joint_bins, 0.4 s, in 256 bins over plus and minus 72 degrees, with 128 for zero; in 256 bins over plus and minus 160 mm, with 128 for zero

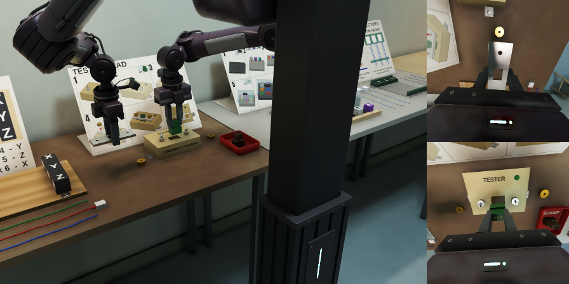R joints 29 -1 -38 56 -60 -70 92, 469 3 107, -1 0 -100, 1 -100 0, 25. L joints 30 36 -50 78 -74 -42 18, 446 219 116, 0 0 -100, -100 0 0, 41. Torso joints 944. Base. Camera -576 530 602, 75 -49 -44, -55 -84 -1

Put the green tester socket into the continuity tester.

132 127 123 118 138 135 121 34 128 128 128 128 128 128 128 72 128 128 128 128
